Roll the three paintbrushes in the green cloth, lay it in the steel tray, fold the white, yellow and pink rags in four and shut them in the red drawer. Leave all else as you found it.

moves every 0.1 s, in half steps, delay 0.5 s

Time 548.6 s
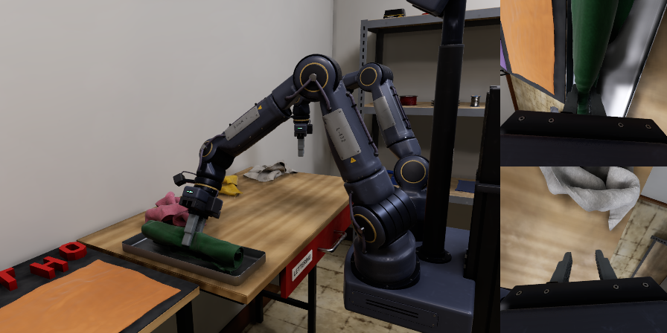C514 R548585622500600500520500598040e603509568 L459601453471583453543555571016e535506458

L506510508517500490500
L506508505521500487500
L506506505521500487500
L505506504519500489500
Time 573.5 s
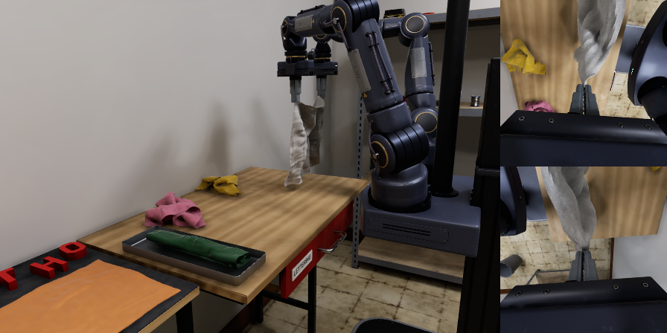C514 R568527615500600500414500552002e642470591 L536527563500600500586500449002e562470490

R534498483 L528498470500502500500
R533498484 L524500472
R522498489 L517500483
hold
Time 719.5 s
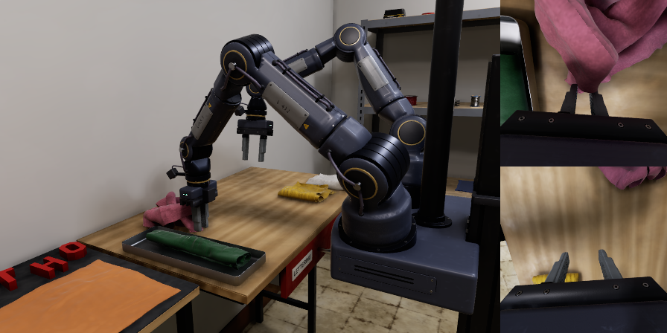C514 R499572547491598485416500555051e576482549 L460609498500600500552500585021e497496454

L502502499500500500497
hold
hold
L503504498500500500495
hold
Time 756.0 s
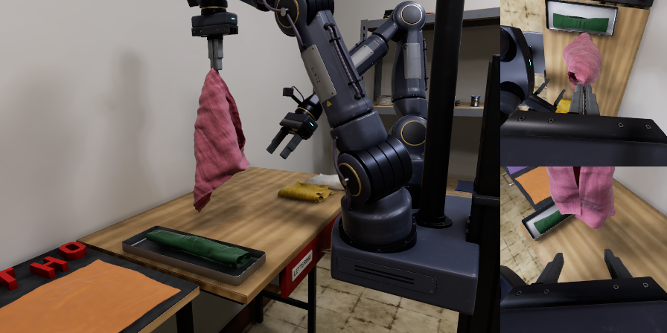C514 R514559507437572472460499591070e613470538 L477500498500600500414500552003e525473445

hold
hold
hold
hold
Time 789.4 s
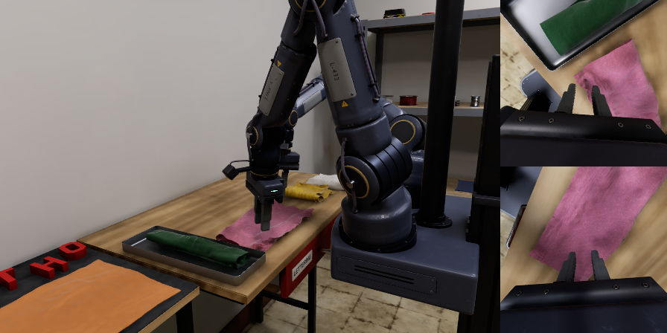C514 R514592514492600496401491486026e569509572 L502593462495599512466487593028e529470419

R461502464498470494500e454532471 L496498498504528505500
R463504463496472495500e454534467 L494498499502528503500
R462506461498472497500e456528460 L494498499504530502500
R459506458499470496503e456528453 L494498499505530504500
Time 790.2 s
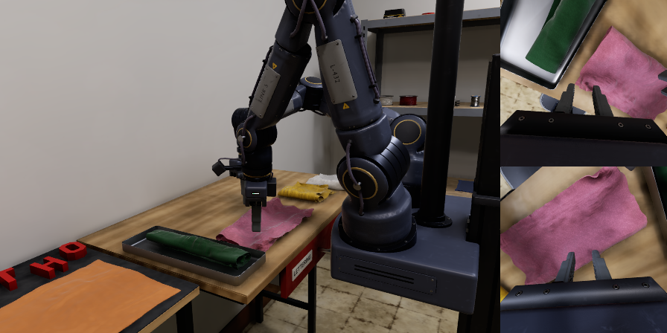C514 R495593498504600494418500442029e546521558 L499593461498598518512482598031e527471414

R461512447498470497500 L496498501502530503500
R465512452498474497500 L496498501504528505500
R478508469499484498500 L498498501502516503500
R495502489500494500500
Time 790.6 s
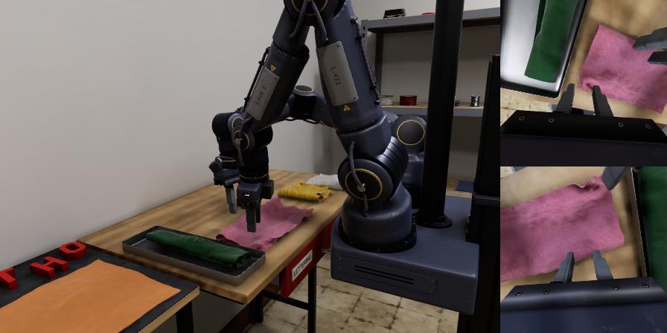C514 R487594490509599495431503428032e538526549 L497593461499598521531480593031e526472413

L504498502500502500500
hold
hold
hold
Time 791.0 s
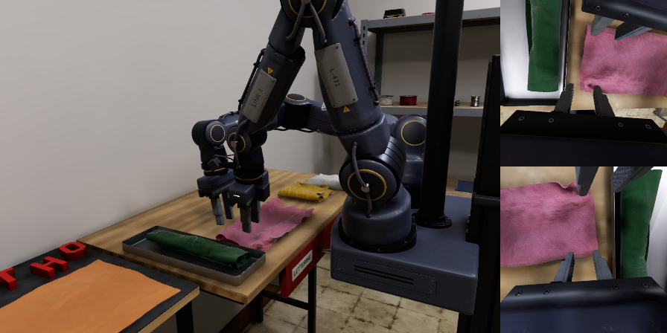C514 R478597479514599496448504415032e531531533 L496593461501597523550479584034e525472411

hold
hold
R501498502 L504500502
hold
hold
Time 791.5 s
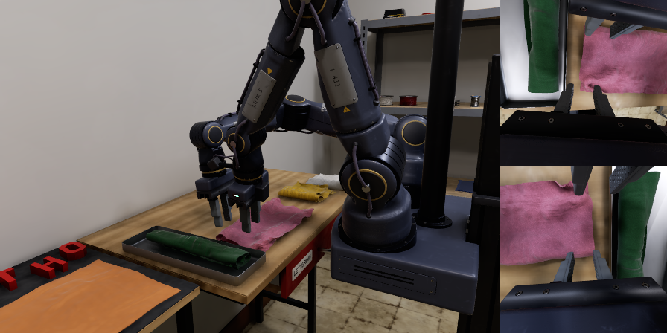C514 R478597479514599496449504414032e530532531 L496593461502597524551479584034e525473411

R503498500
hold
R503500500
R501510504498500501500
R499524508497500502500
R497532510495500504500
R499532508e501524514
R501526504498500501500e499524508
R501518502
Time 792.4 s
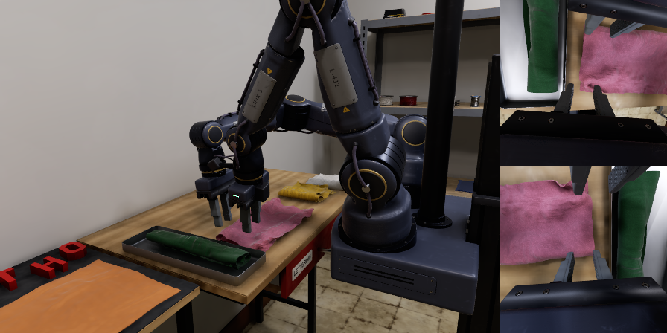C514 R478597479514599496448504414032e530532531 L496593461502597523551479584034e524473411

R503518500
R503516500 L503498500
R503512500
hold
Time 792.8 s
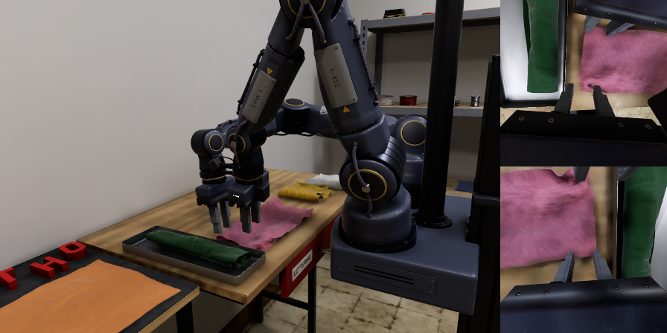C514 R477604480512599494448501414032e530536534 L496593461502597523551479584034e524473411

hold
R503498500498500501494
hold
R503498500500500500494
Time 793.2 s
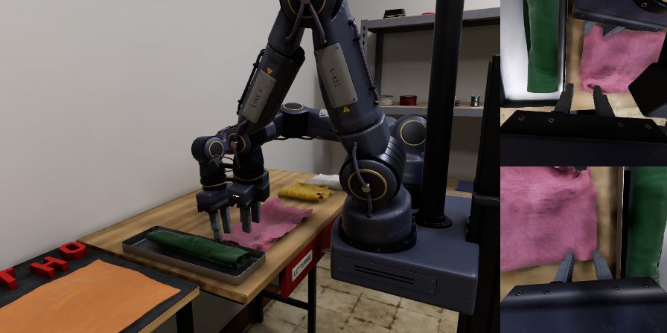C514 R477608481512599493448501414032e530538534 L496593461502597524551479584034e524473411

hold
hold
hold
R503498500500500500496
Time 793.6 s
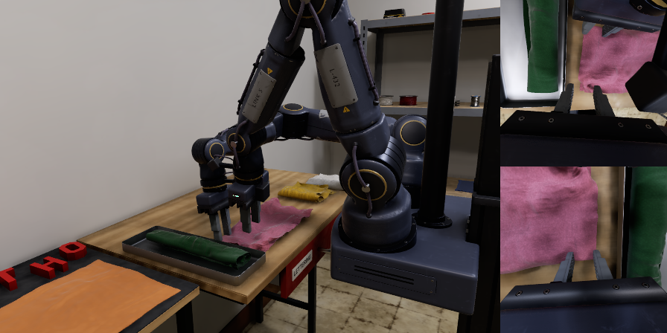C514 R477608481512599493448500414032e530539534 L496593461502597524551479584034e524473411

hold
hold
hold
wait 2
R503498500500500500496
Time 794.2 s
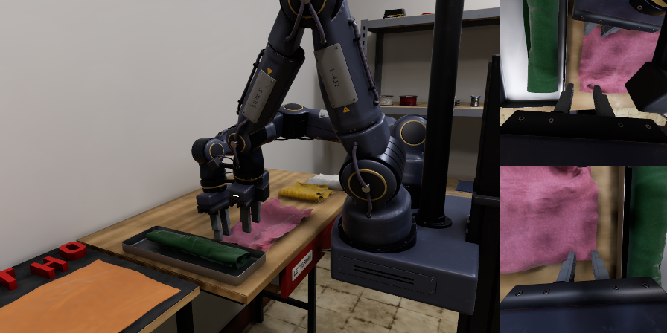C514 R477608481512599493448500414026e530539534 L496593461502597524551479584034e524473411

hold
hold
hold
R500500500500500500495
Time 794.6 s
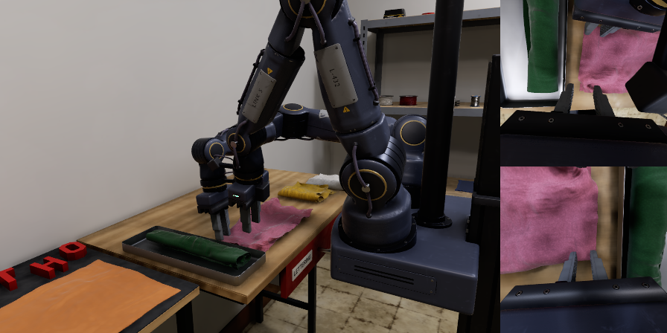C514 R477608481512599493448500414022e530539534 L496593461502597524551479584034e524473411

hold
R503498500
hold
hold
R503498500498500501495
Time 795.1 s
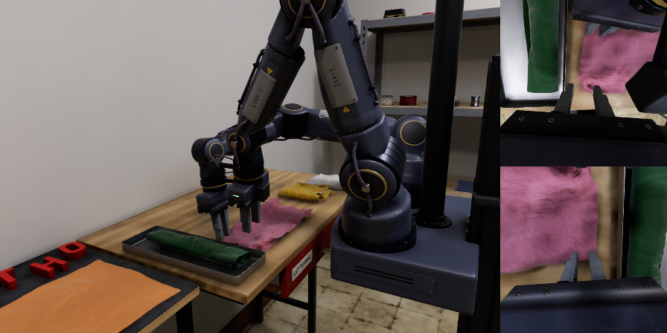C514 R477608481512599493448500414013e530539534 L496593461502597523551479584034e524473411

hold
R503498500501500502497
hold
R503498500500500500500
hold
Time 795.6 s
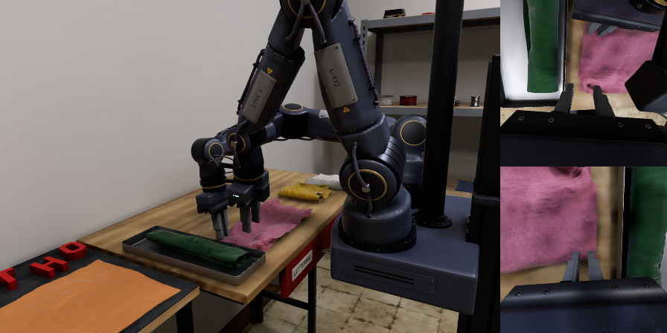C514 R477608480512599493448500414007e530539534 L496593461502597524551479584034e524473411

R501500502
hold
hold
hold
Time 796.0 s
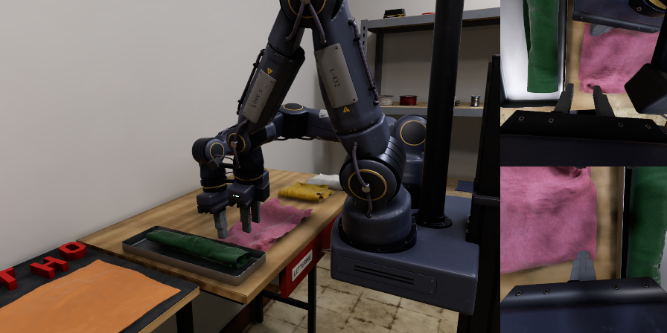C514 R477608480512599493448500414000e530538534 L496593461502597524551479584034e524473411

R503498500
hold
hold
hold
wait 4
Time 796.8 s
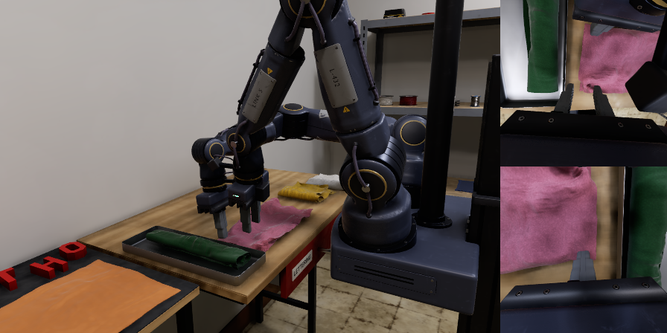C514 R477608481512599493448500414000e530539534 L496593461502597524551479584034e524473411

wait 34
R504484499502500503500
R507472500505500506519
R507476500
R507492502501500504538
R507498502
R507500502501500502500
R506508501
R503516500
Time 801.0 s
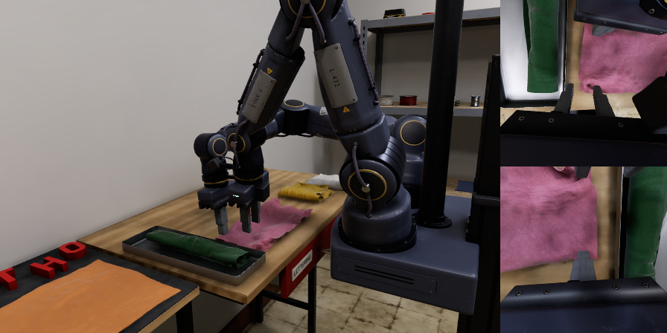C514 R478605480509599495448501414000e530536535 L496593461502597524551479584034e524473411

R503518500
R503516500
R503510500
hold
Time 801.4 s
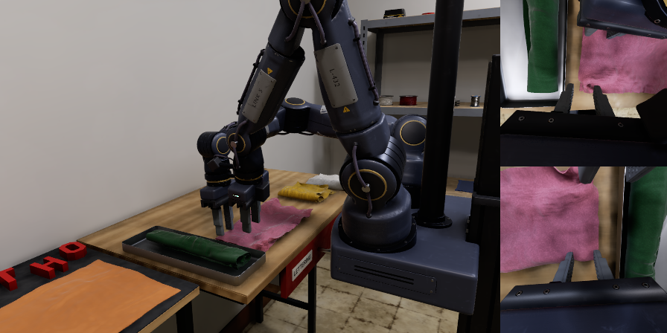C514 R479605481507600496448500414038e531534536 L496593461502597523551479584034e524473411

hold
R503502500500500500494
hold
hold
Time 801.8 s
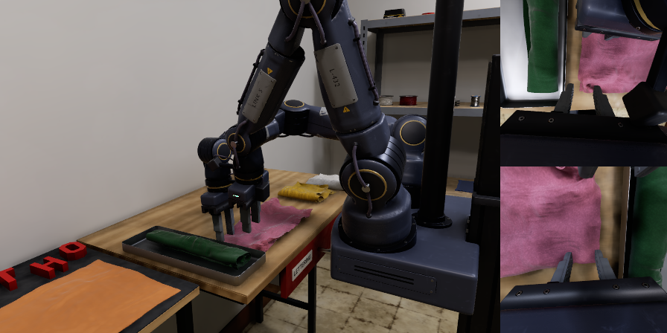C514 R479609481507600496448500414038e531536536 L496593461502597524551479584034e524473411

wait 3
R501502502500500500495
hold
R504502502
R504502502500500500494
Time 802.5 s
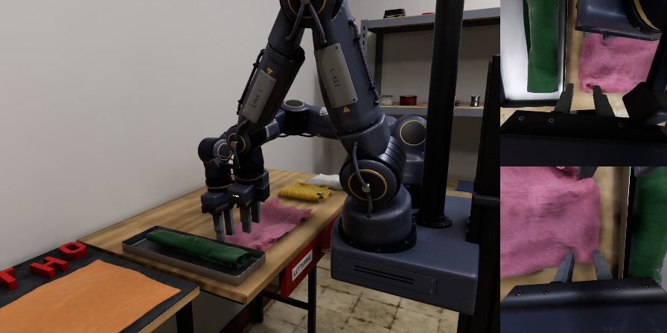C514 R479609480507600496448500414032e531536536 L496593461502597524551479584034e524473411

hold
hold
R504502502502500499495
hold
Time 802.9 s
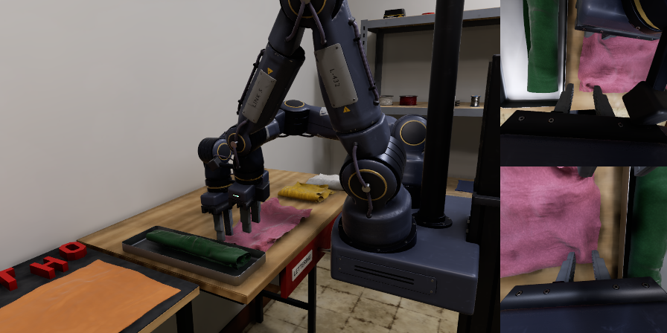C514 R479609480507600495448500414027e531536536 L496593461502597524551479584034e524473411

hold
hold
R503502500500500500496
hold
